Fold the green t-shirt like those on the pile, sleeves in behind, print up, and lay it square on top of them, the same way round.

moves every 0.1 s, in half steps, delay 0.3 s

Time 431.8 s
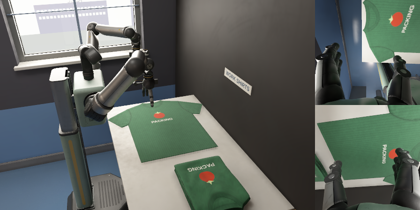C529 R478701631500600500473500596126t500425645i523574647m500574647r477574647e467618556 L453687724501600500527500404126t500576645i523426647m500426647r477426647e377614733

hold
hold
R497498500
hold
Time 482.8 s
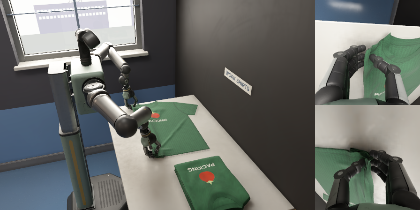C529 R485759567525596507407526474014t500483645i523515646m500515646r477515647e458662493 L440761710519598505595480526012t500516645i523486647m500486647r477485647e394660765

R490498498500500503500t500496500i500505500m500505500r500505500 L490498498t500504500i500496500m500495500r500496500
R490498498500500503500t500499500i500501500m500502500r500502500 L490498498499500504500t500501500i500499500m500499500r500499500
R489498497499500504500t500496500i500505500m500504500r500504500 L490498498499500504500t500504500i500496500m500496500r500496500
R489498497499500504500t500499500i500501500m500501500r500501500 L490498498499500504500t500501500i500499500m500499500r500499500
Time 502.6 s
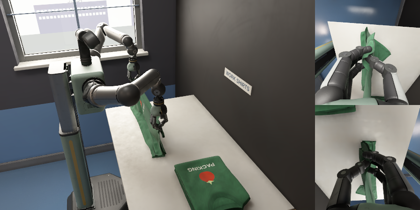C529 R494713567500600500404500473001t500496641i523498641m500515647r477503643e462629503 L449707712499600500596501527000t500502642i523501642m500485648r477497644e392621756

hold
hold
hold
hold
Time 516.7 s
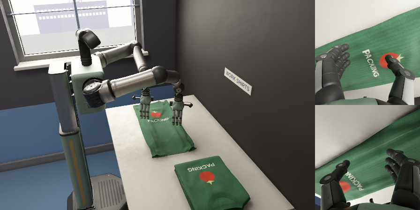C529 R524747642499600499490498401089t500446645i523553647m500553647r477553647e493641585 L471749657499600499510501599089t500554645i523448647m500448647r477448647e454646720

R488512528501474499500 L501514460501476499500
R490510524501480499500 L502510467500480497500
R491508517501486499500 L502508476500484497500
R491506511500490500500 L502506484500490500500
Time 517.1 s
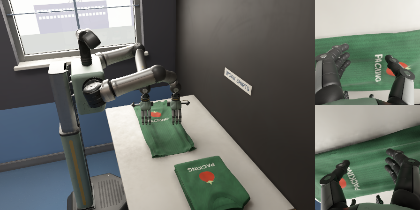C529 R521751650500600499514499401089t500446645i523553647m500553647r477553647e491643592 L471753646499600500486500599089t500554645i523448647m500448647r477448647e459649710

R494504506500494500500 L500504492500494500500
R497500503
hold
hold
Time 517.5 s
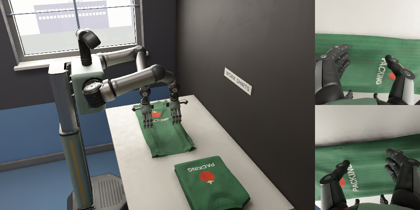C529 R520753654500600499524499403089t500446645i523553647m500553647r477553647e490644595 L472755642500600500476500597089t500554645i523448647m500448647r477448647e460651706

hold
hold
L499498499
R500498500 L501498499
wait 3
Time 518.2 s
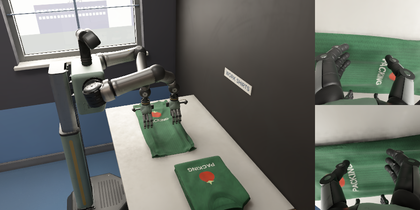C529 R520753654500600500524500403089t500446645i523553647m500553647r477553647e490644595 L472755641500600500475500597089t500554645i523448647m500448647r477448647e460651706

R499502499500498500500 L497502500
R497506497 L497508500
R496512499 L496512499
R496516499 L496516499
R496518499 L496516499
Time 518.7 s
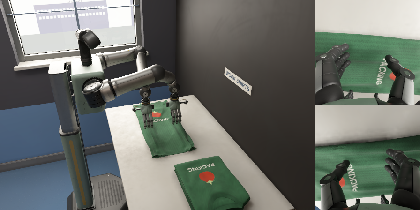C529 R520754654500600500525500403089t500446645i523553647m500553647r477553647e490644595 L472755641500600500475500597089t500554645i523448647m500448647r477448647e460652706

R494516497 L497516500
R496514499501498501500 L497514500
R497510497 L497510500500498500500
L497504500
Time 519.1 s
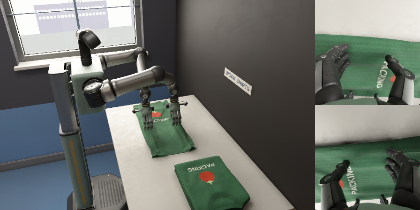C529 R520757654500600500525500403089t500446645i523553647m500553647r477553647e491647595 L472759641500600500475500597089t500554645i523448647m500448647r477448647e461655706

hold
hold
hold
R497500500 L499500499m500499500
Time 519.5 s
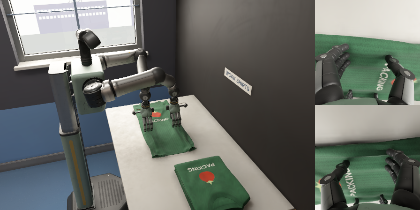C529 R519759654499600500526500403089t500446645i523553647m500553647r477553647e491648595 L472761641500600500474500597089t500554645i523448647m500447647r477448647e461656706

R497504500 L499504499
R497506500 L497506500
R499506499 L497504500
R499506499 L499504499
R497506500 L499504499
R497504500 L499504499
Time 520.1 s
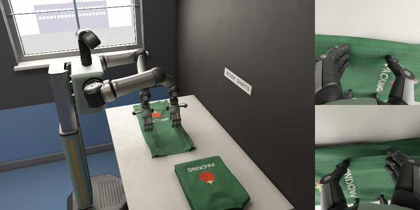C529 R519760654499600500526500403089t500446645i523553647m500553647r477553647e491649595 L472762641500600500474500597089t500554645i523448647m500447647r477448647e461656705

R499504499 L499504501
L499504501r500499500
R499506499 Li500499500
L499504499
